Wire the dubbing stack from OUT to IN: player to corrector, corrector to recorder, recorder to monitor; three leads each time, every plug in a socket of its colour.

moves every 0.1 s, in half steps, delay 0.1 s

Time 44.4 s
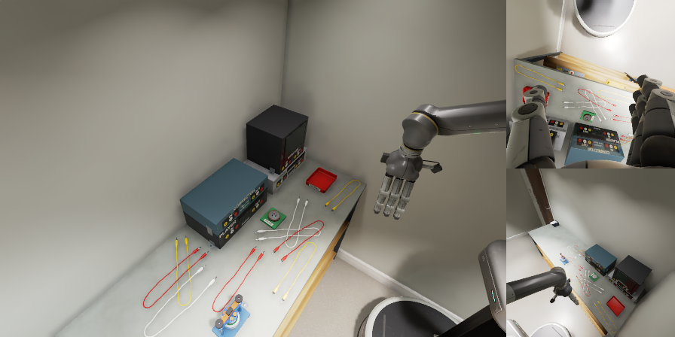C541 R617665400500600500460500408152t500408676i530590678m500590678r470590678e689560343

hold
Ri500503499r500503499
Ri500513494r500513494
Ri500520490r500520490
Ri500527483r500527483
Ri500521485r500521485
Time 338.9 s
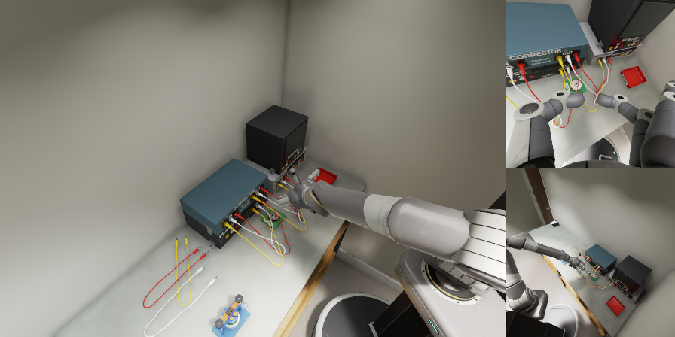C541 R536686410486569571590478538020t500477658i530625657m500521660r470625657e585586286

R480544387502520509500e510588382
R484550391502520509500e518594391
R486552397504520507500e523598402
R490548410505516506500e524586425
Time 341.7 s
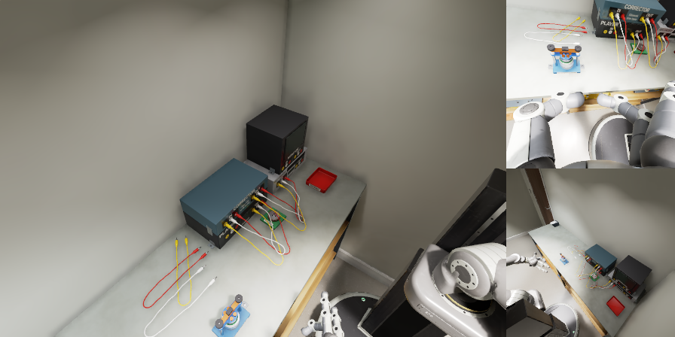C541 R531704298454563562572486568020t500477658i530625657m500521660r470625657e647620233

B501500575
B501500571
B500500566
B500500559
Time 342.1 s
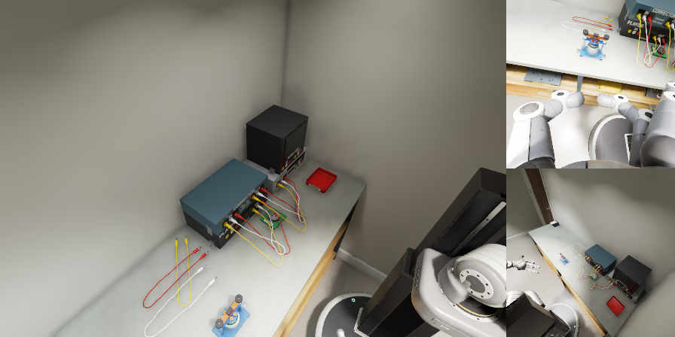C541 R543704268440563549553486584020t500477658i530625657m500521660r470625657e676620235

B500500552
B500500545
R498500502 B500500537
B500500528
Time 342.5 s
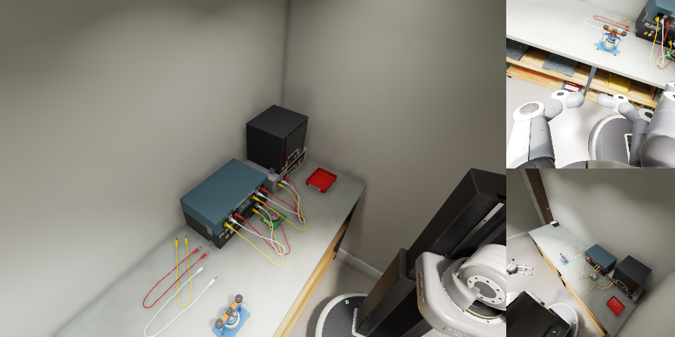C541 R554704254433563539540486590020t500477658i530625657m500521660r470625657e689620239

B500500519
B500500509
R499500502 B501500501
B502500492
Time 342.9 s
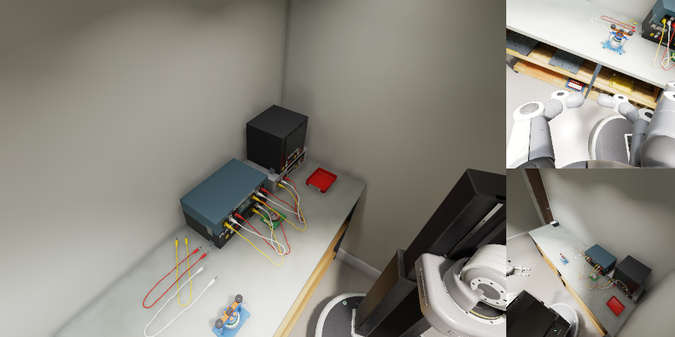C541 R557704250432563537537486592020t500477658i530625657m500521660r470625657e693620240

B505500484
R498500499 B508500476
B510499470
B512499463
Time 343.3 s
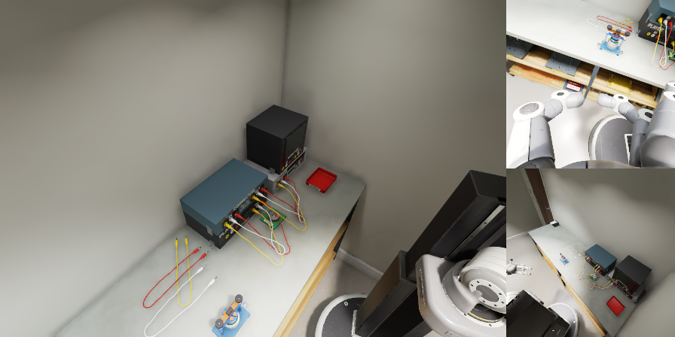C541 R551704253434563541542486590020t500477658i530625657m500521660r470625657e688619237

R498500501 B514499457
B516499450
B518499444
R500500502 B520499439
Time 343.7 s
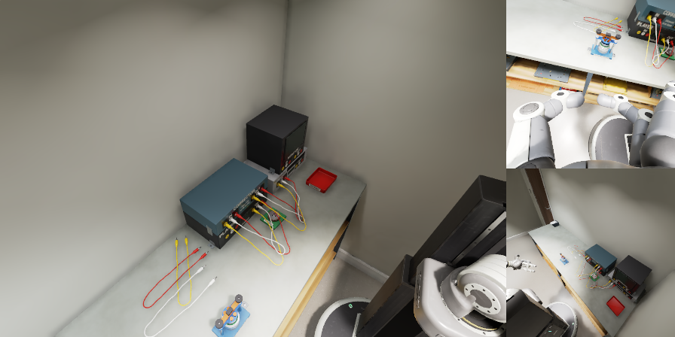C541 R536704265442563551556486581020t500477658i530625657m500521660r470625657e666619225

R500500502500502500500 B522498435
B523498431
B524498428
B525498425
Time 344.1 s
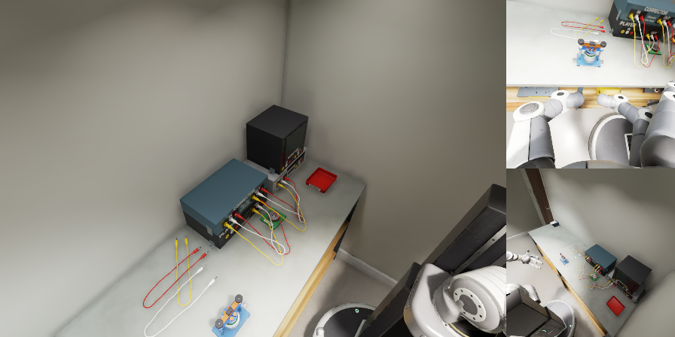C541 R520704282455563563573486567020t500477658i530625657m500521660r470625657e638620215

B526498422
B526498420
B526498419
R501500502 B527498418
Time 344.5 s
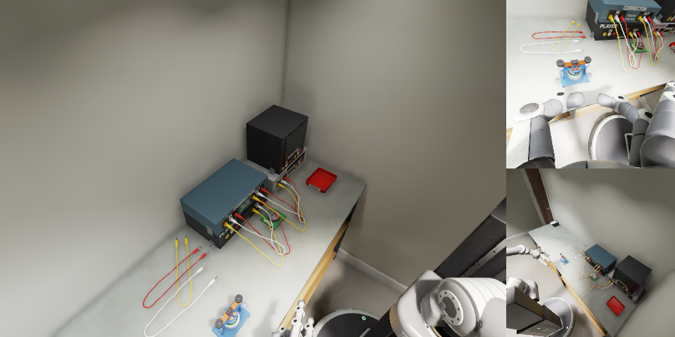C541 R506704306471563572587486547020t500477658i530625657m500521660r470625657e605620212

B527498418
B526498419
B525498421
B525498424
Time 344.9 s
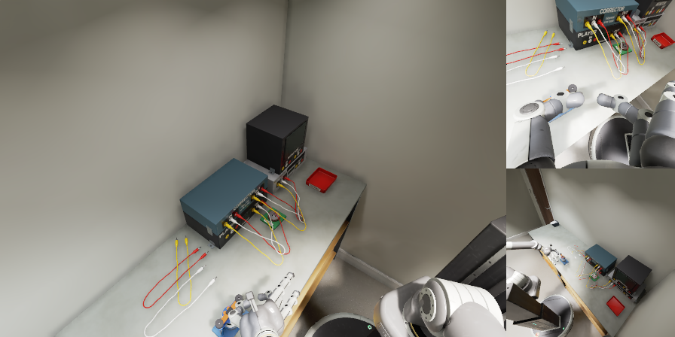C541 R499704330488563576595486527020t500477658i530625657m500521660r470625657e579620215

B524498428
B522498432
B521498435
B519498441
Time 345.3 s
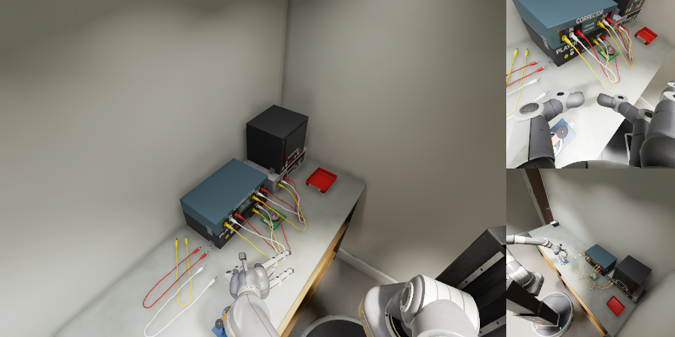C541 R498704357507564577599486503020t500477658i530625657m500521660r470625657e543620229

B518498446
B516498452
R500500500 B514498459
B511499465
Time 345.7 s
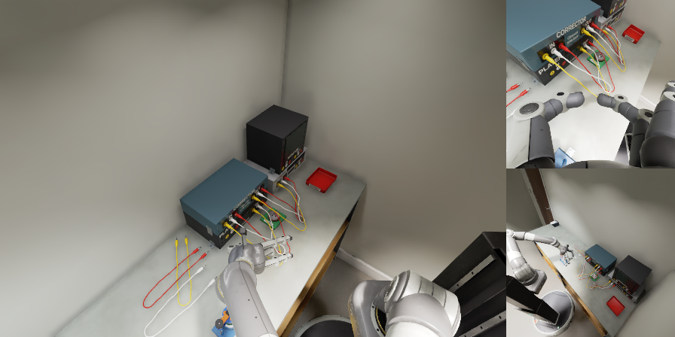C541 R500704374518564575598486488020t500477658i530625657m500521660r470625657e525620240

B509499471
B506499478
R499498497 B504499485
R499498497500498500500
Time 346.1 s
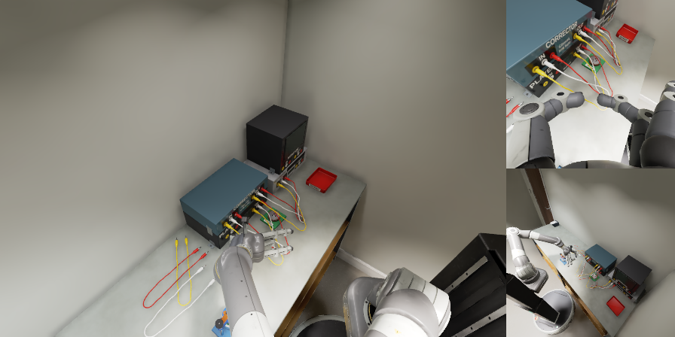C541 R501704381523564574597486481020t500477658i530625657m500521660r470625657e519620245

hold
hold
hold
hold
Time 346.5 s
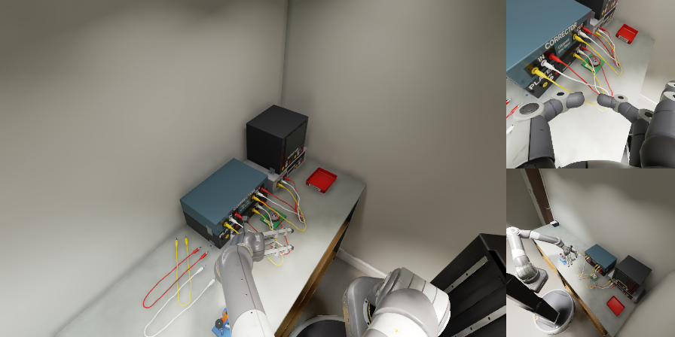C541 R502704381523564574597486482020t500477658i530625657m500521660r470625657e519619246

R471502495499504502500 B500500500
R439504491498510504500
R405512491498516504500
R384520496497520505500
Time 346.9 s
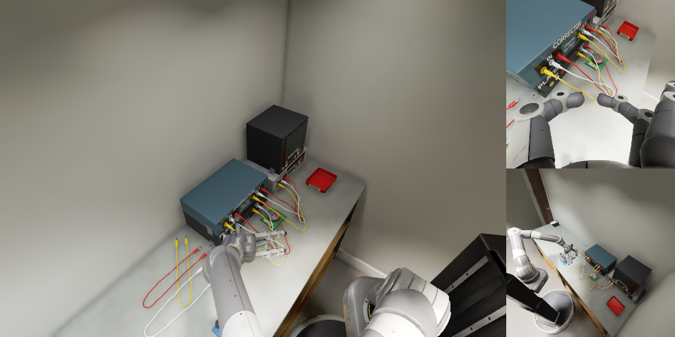C541 R489705379527565571596488475020t500478658i530625657m500521660r470625657e514626248

R380532507496522507500e438556564
R385546519496524507500e434558582
R393564524498522508500
R402578521498516508500
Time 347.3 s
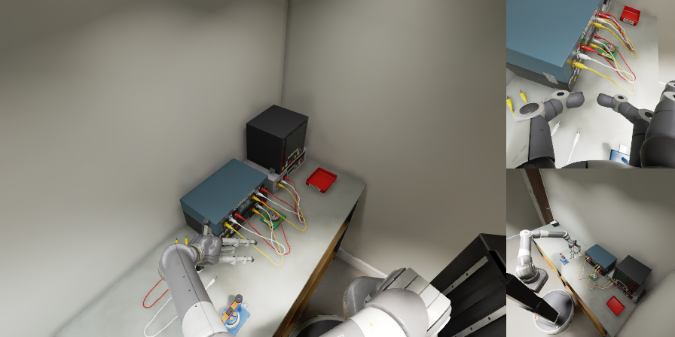C541 R467713381535567565591491460020t500478658i530625657m500521660r470625657e503636259

R407586515496512507500
R416590508496508507500
R429584504497504505500
R442570502
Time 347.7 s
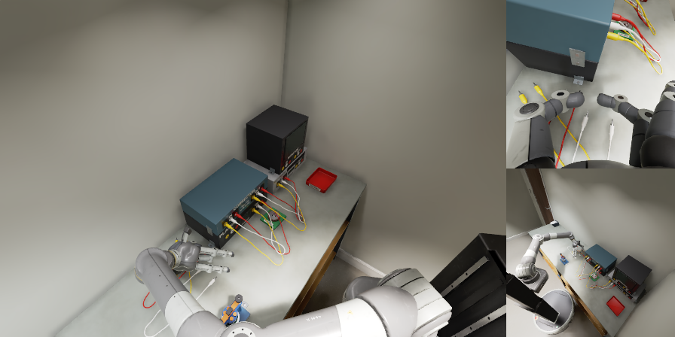C541 R446734384539569560587493451020t500478658i530625657m500521660r470625657e493657282

R456552501498500504500
R472536501
R486518501
hold
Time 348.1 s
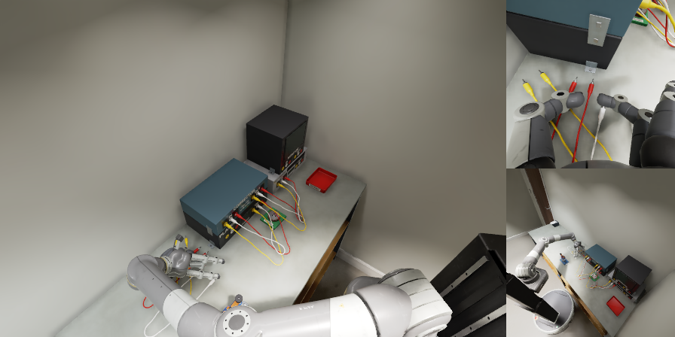C541 R440742384539570560587494451020t500478658i530625657m500521660r470625657e492663290

hold
R500498500499500502500
R502502501
R509516509
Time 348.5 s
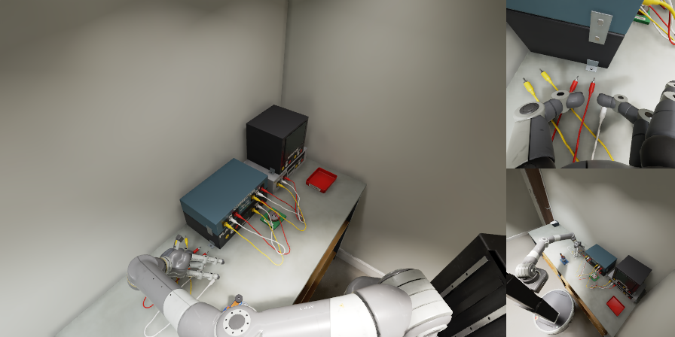C541 R440742384538571559587495451020t500478658i530625657m500521660r470625657e492663290

R515532518
R518542521501498503500
R517544519
R514536512
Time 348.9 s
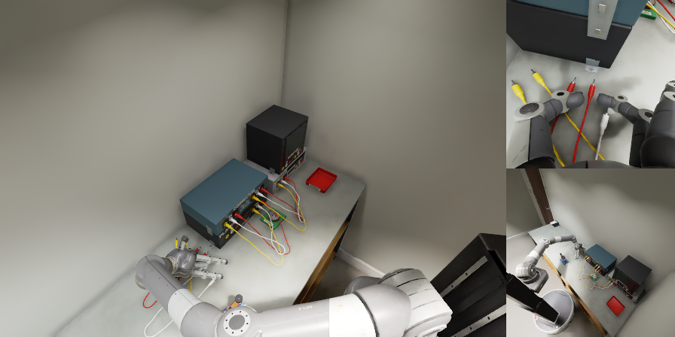C541 R443750387537571560587495451020t500478658i530625657m500521660r470625657e492666291

R509528509
R504516505
hold
R504510502501500503500r500497503
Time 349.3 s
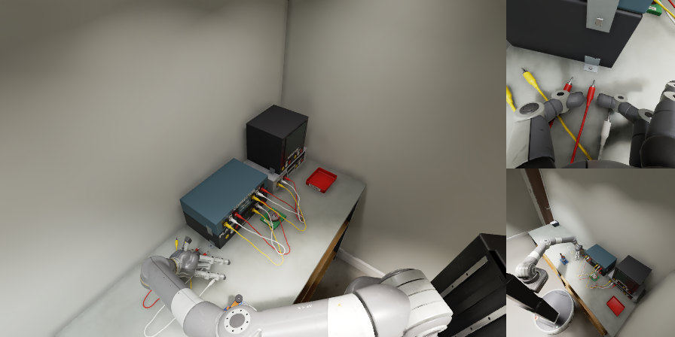C541 R444754389538571559587494452020t500478658i530625657m500521660r470627654e492669292

Rr500496504
hold
Rt500499500
R505508503r500495505
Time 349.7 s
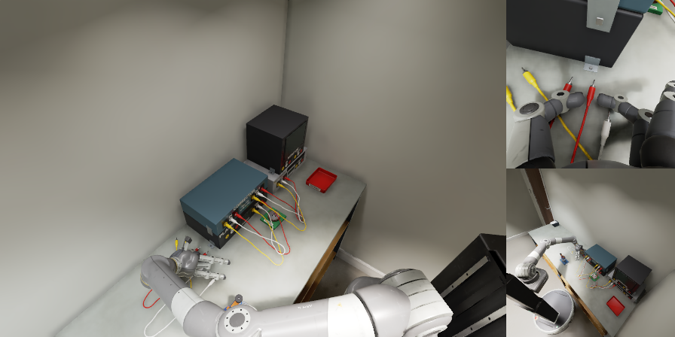C541 R444754389537572559587494452020t500478658i530625657m500521660r470627655e492668293

R507508504r500494505
hold
R504510505r500494505
Rr500492507
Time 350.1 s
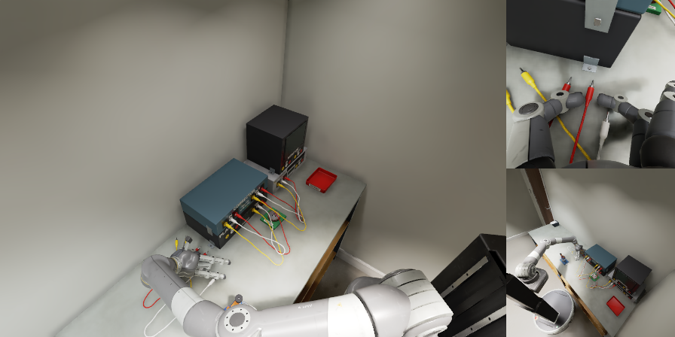C541 R445754389538572558587493451021t500477658i530625657m500521660r470625657e492668293

hold
Rr500492506
Rt500500501
hold
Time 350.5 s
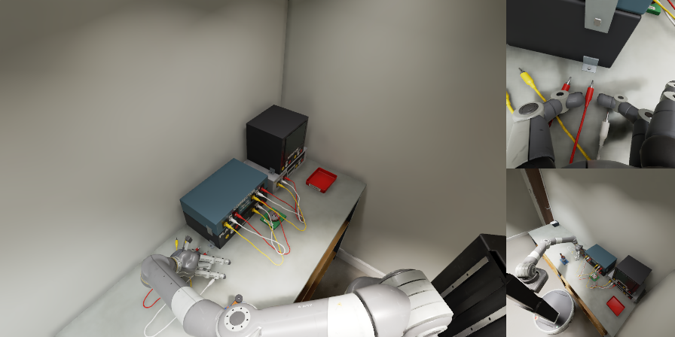C541 R445753389539572558587493451021t500477658i530625657m500521660r470623658e492668293

Rt500504500m500496500r500499500
Rt500505500m500495500r500501499
Rt500505500m500495500
Rt500504500m500495500
Rt500503500m500495500
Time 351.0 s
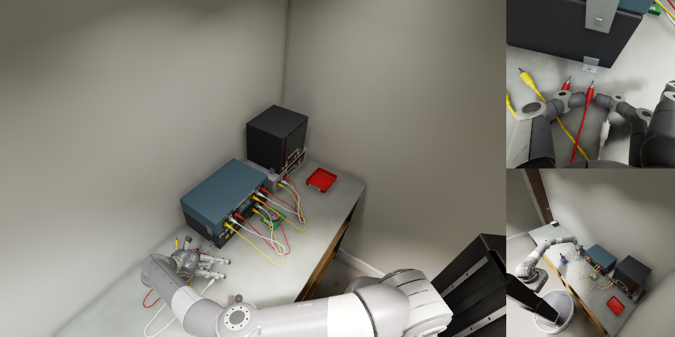C541 R445754389539572558587493451011t500481658i530625657m500516660r470625657e492668294

Rt500503500m500495500
Rt500504500m500495500
Rt500499500m500499500
Rt500507495i500498502m500487492r500498502
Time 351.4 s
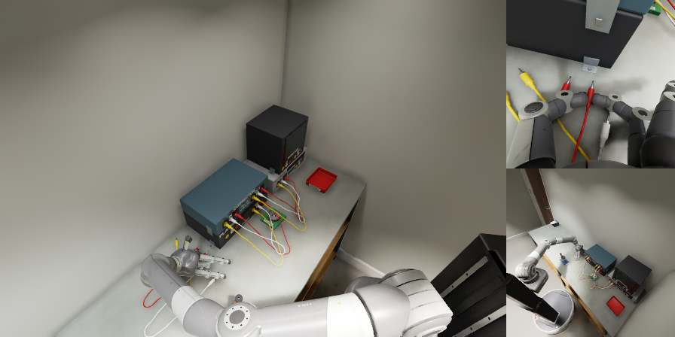C541 R445754389539572558587493451005t500484659i530625657m500512661r470625656e492668294

Rt500515489i500495505m500475482r500494505
Rt500522484i500491508m500468473r500490508
Ri500491507r500488510
R501508503t500523483i500492506m500466473r500487510
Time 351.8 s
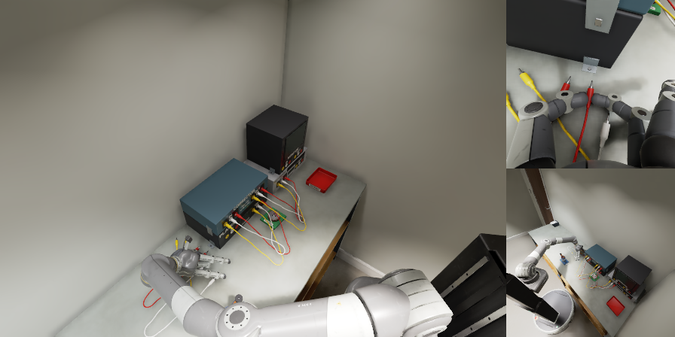C541 R445754389539572558587492451004t500484659i530620661m500511660r470624657e492668294

Rt500524482i500492506m500467474r500487510
Ri500492505m500468476r500487510
Rt500526479i500492505m500472481r500487510
Rt500522484i500495503m500474482
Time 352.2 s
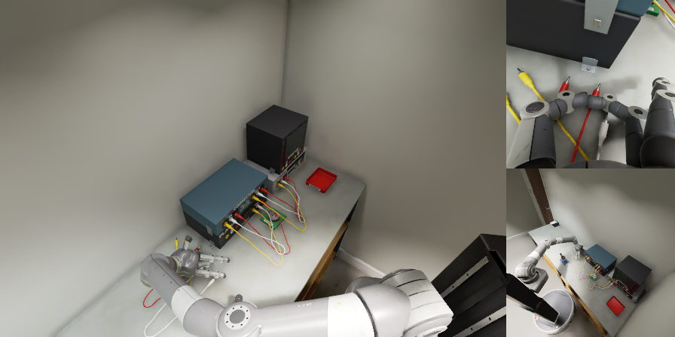C541 R445753389540572557587491451000t500486658i530608670m500503654r470620661e492668294

Ri500494503
Rt500522484
Ri500496502m500473481
Ri500495502
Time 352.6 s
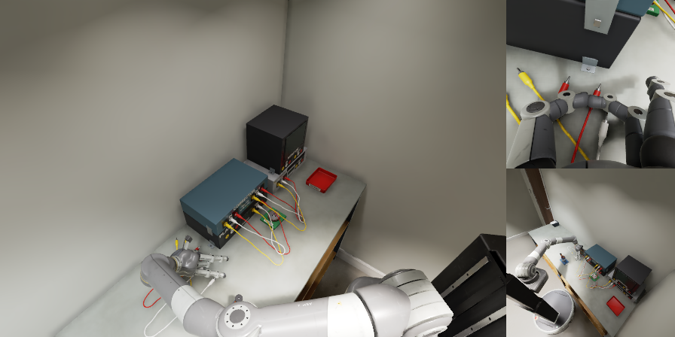C541 R445753389540572557587491451000t500487658i530601674m500504655r470620661e492668294

R499502502500500500500
Ri500496502
R498504504t500522483i500497501m500474480r500493505
Rt500521483
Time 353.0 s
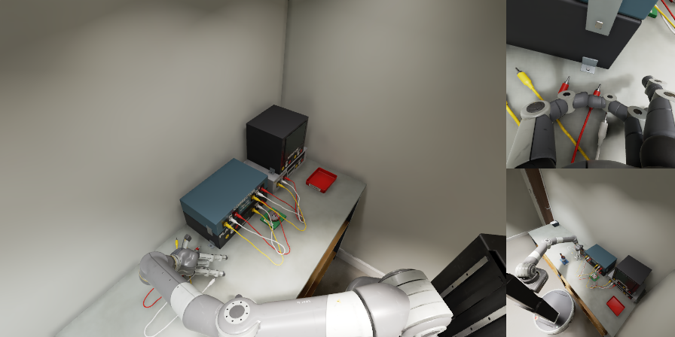C541 R445753389541572555586488451000t500486659i530596676m500503655r470613667e491668296

Rm500475480
Rt500520483m500476480
R500500500500500500500
Rt500519483m500477480
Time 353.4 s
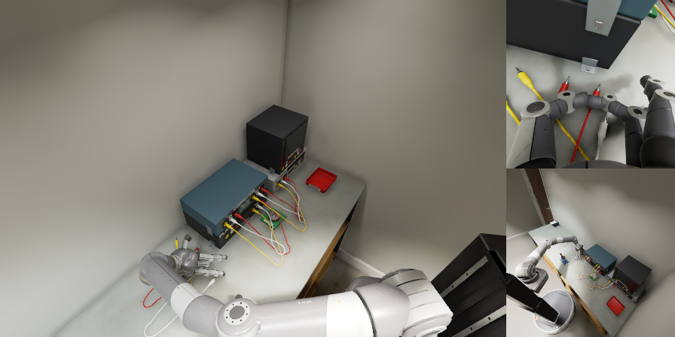C541 R445753389542572555586488451000t500486658i530594676m500503655r470611668e491668297

Rt500518483
Rm500478481
Rt500517484m500479481
Rt500517485m500480482
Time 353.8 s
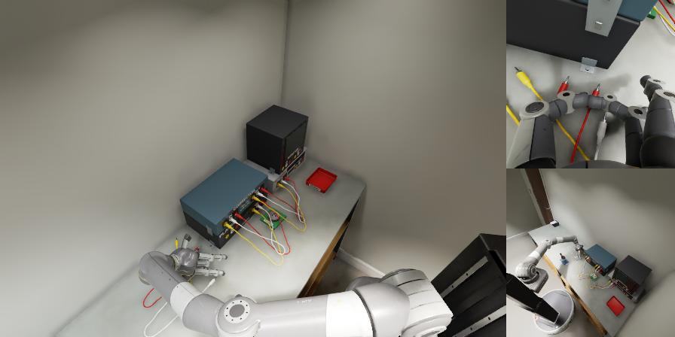C541 R445753389542572555586487451000t500486657i530594676m500503654r470609670e491668297

R500500500500500500500t500516485
Rt500515486m500480484
Rm500481484
hold
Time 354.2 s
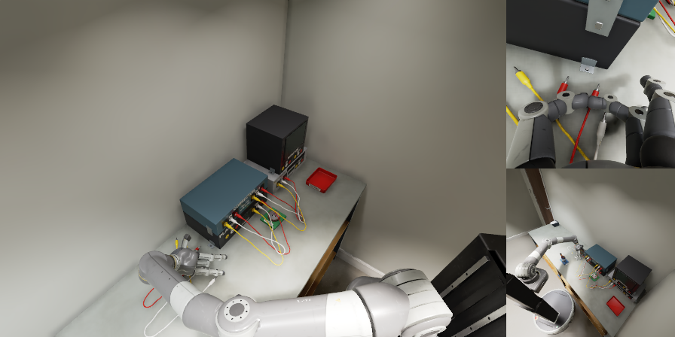C541 R446753389543572554586486451000t500486656i530594676m500504652r470608671e491668297

Rt500514488r500502499
Rt500512490i500504498m500485489r500504497
Rt500500497i500514493m500501500r500513491
Rt500488502i500523487m500519507r500508494
Rt500484503i500521487m500525509r500511491
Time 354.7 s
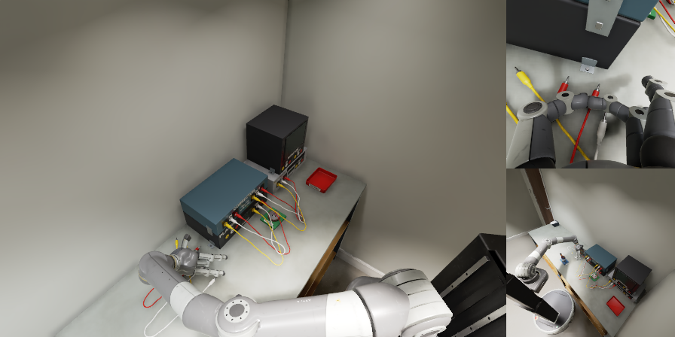C541 R445753389542572555586487451000t500484655i530603672m500504652r470614665e491668297

Rt500488503i500515488m500520507r500509493
Rt500495502i500509492m500508503
Rt500500501m500500501
Rt500502500m500498500
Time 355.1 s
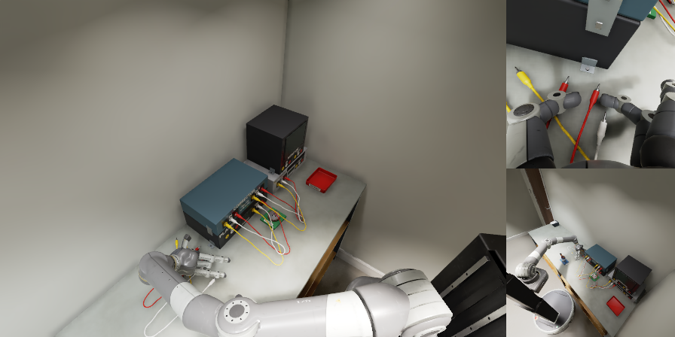C541 R445753389542572555586487451030t500472657i530621659m500526660r470624658e491668296

Rt500502500
Rt500502500m500498499
Rm500498500
Rt500502500m500498500
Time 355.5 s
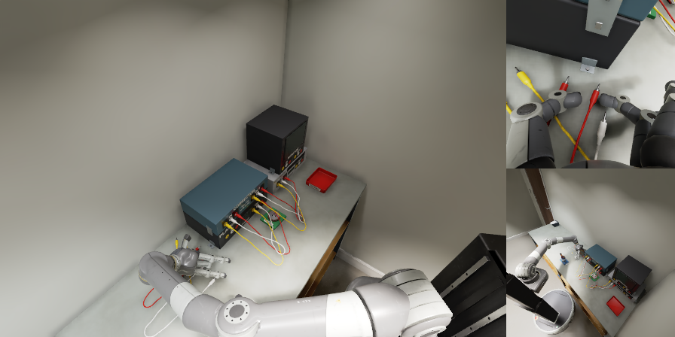C541 R445753389542572555586487451027t500474658i530624657m500524660r470625657e491668296

Rm500498500
Rt500502500
hold
hold
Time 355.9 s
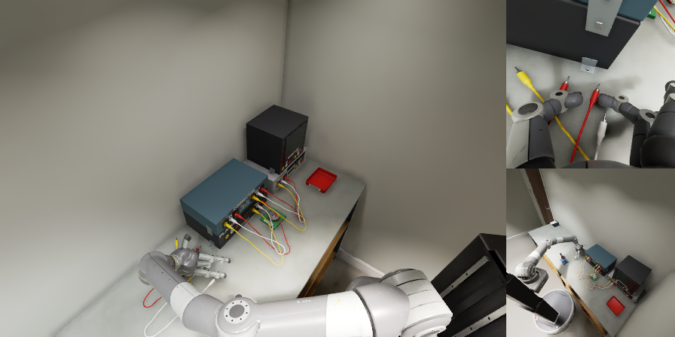C541 R445753389542572555586487451023t500476658i530624657m500522660r470625657e491668296

Rt500501500m500499500
hold
R497498501500504500500
R497496501501510503500
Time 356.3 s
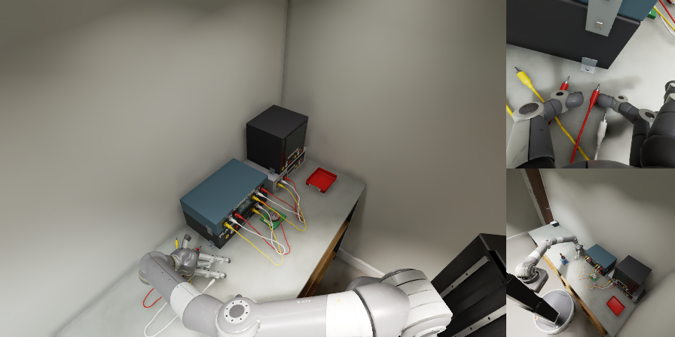C541 R445752389543572555586487450021t500477658i530624657m500521660r470625657e491668297

R498496495501516503500
R501494487501516503500
R501496489501510503500
hold
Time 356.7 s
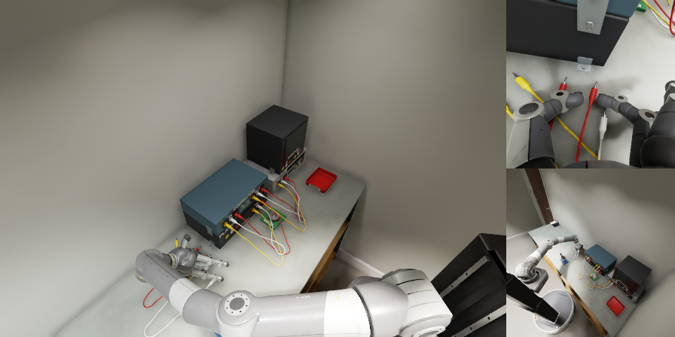C541 R445751387546573551581489442021t500477658i530624657m500521660r470625657e491668301

hold
hold
R504508500498502499500
R509514500
R511516501
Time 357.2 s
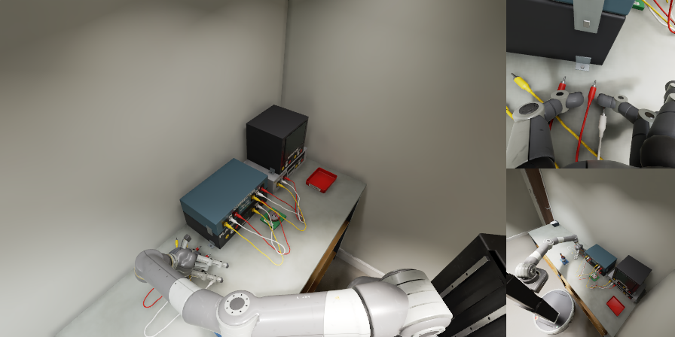C541 R446752387547573550580489441021t500477658i530624657m500521660r470625657e491669301

R506514501
R502510501
hold
hold
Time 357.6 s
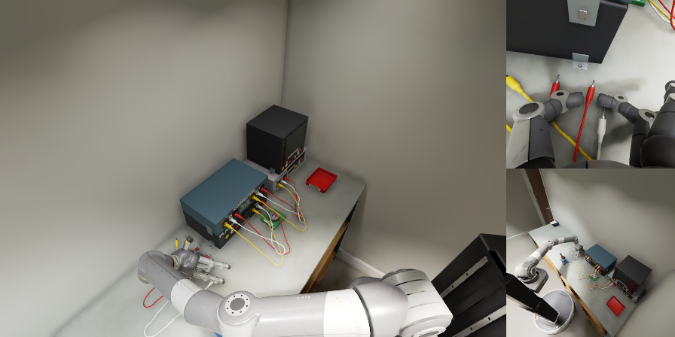C541 R447755387547573550580489441020t500477657i530624657m500521660r470625657e492670301

Rt500500501
Rt500504500m500495500
hold
Rt500504500m500495500
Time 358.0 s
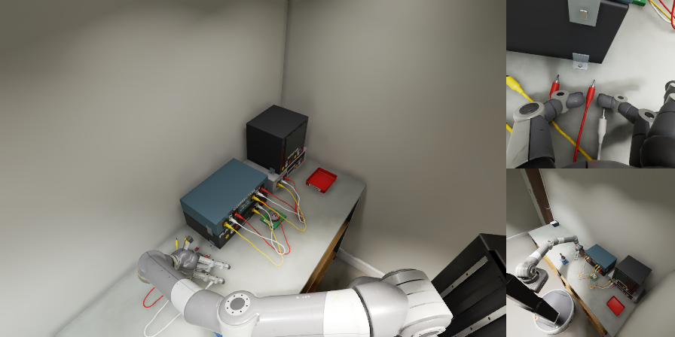C541 R447755387547573550580489441019t500478657i530624657m500520660r470625656e491670301

Rt500503500m500495500
Rt500503500m500495500
Rt500503500m500495500
Rt500503500m500495500
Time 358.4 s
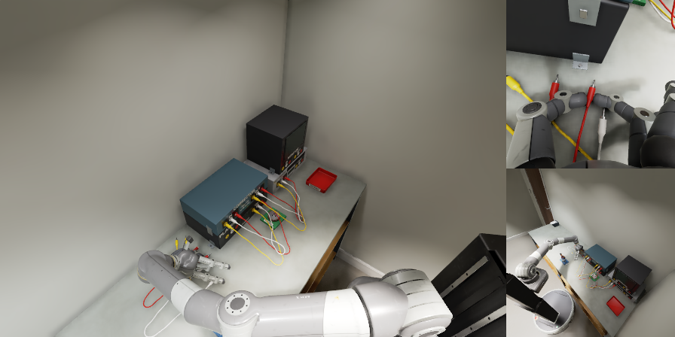C541 R447755387547573550580489441008t500482657i530624657m500513660r470625656e491670301

Rt500503498i500499501m500493496r500498502
Rt500511494i500496504m500481487r500495505
Rt500518488i500493506m500470476r500493506
Rt500520486i500492506m500468474r500491507
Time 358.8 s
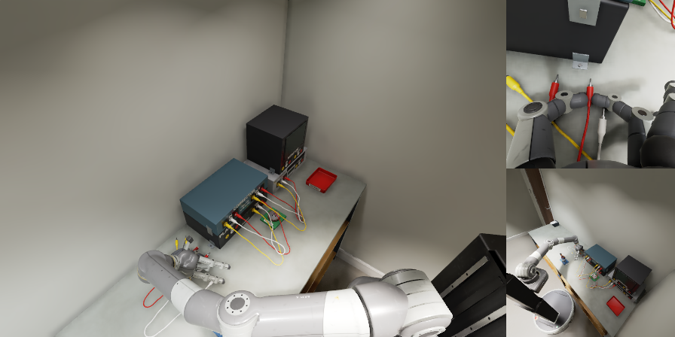C541 R447755387547573550580489441005t500483657i530623658m500511660r470625657e491670301

Rt500522485i500492506m500467474
Ri500492506r500492506
Rt500523484i500492505
Ri500492505m500466473r500492506
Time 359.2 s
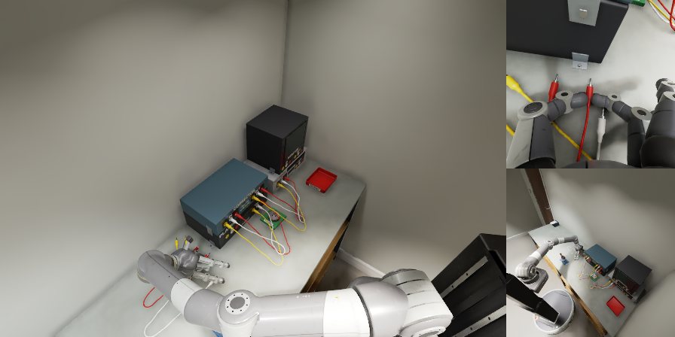C541 R447755387547573549580488441004t500483658i530613666m500511660r470621660e491670302

Ri500492505
R501502503i500492505
R499494502i500492505r500492506
R497470501504498502500i500493504
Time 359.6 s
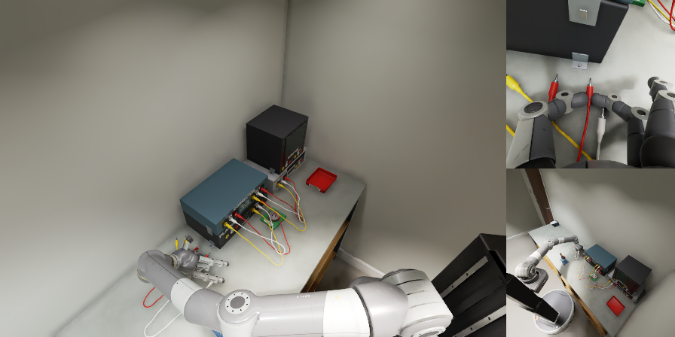C541 R447754387548573549580488441004t500484658i530604672m500511661r470620660e491670302

R493440496504494502500r500492506
R484416487504488500500t500521485i500497501m500468475r500492505
R478404481505482498500t500518487i500497501m500472479r500492505
R472402480504480497500t500515489i500497501m500476483r500492505
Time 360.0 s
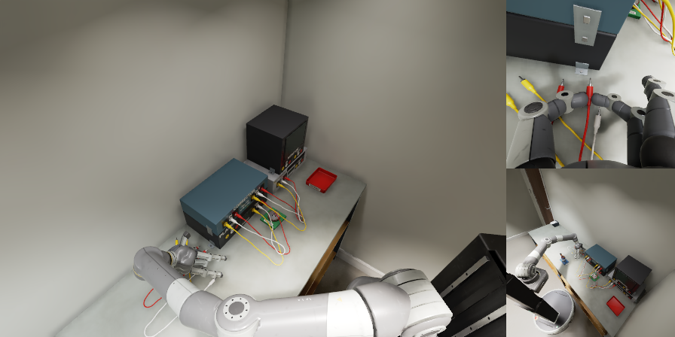C541 R444740385544572554584489446004t500484658i530596676m500511661r470609668e491659292

R469402478504478497500t500513491i500497501m500479486r500492505
R469404478506476497500t500511493m500483489r500492504
R468404475506474497500i500499500r500492504
R467404477506474497500i500501500r500494503
